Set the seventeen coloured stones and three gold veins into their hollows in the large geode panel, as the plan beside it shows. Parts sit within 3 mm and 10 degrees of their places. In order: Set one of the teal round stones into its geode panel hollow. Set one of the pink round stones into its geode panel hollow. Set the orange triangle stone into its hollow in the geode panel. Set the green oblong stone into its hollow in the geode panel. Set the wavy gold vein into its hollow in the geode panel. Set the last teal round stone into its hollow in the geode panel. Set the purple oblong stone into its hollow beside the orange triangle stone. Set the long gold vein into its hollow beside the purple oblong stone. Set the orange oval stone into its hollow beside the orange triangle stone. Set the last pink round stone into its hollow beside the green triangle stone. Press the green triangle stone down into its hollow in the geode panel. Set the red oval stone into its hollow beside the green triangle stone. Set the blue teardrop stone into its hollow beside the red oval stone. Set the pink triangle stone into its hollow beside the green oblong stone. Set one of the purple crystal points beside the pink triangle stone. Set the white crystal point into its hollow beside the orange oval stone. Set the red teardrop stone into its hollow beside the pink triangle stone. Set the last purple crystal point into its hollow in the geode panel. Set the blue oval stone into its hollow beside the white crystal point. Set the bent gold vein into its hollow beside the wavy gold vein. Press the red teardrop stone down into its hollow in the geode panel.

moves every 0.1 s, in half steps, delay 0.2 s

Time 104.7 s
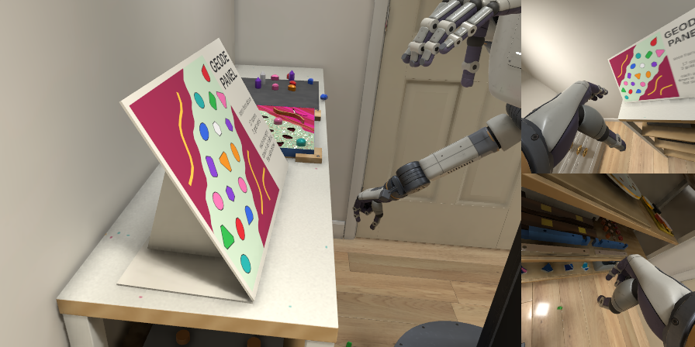C527 R588680523497600503431496572022t515521624i515573626m506543574r490540566l479539559e669580493 L567534395468594487586535537096t515512623i521394624m504394625r487393622l472396602e602467334

R500544500e500544500 L500546500e500546500
R500544500e500546500 L500546500e500546500
R500544500e500546500 L500544500e500546500
R500546500e499546499 L500546500e500546500
R500544500e501544501 L500542500e501544499
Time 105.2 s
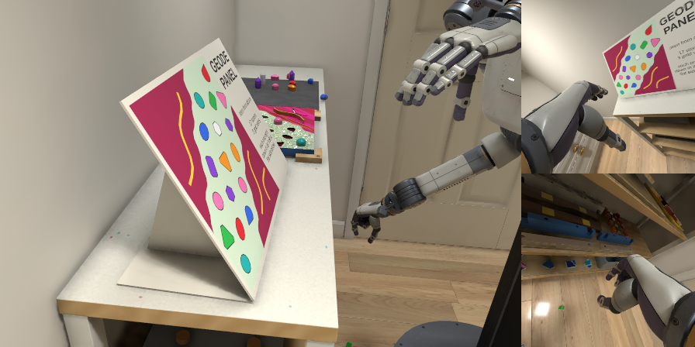C527 R588693523498600503431496572022t515521624i515573626m506543574r490540566l479539559e668592493 L567547395468594487586535537096t515512623i521394624m504394625r487393622l472396602e602479334

R500544500e500544500 L500544500e500544500
R500542500e501544501 L500542500e500544500
R500546500e500546500 L500546500e499546501
R500546500e501546501 L500546500e500546500
R500546500e500546500 L500548500e500546500
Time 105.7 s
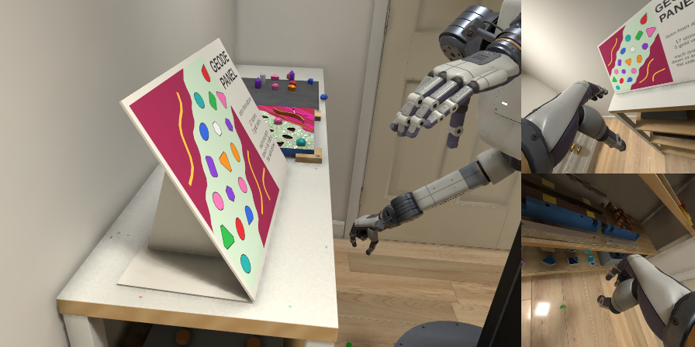C527 R588704523497600503431496572022t515521624i515573626m506543574r490540566l479539559e668603493 L567558395468594487586535537096t515512623i521394624m504394625r487393622l472396602e602490334

R500544500e500546500 L500544500e500544500
R500544500e500544500 L500542500e500544500
R500544500e500544500 L500542500e500544500
R500544500e500544500 L500544500e500544500
R500544500e500544500 L500544500e500544500
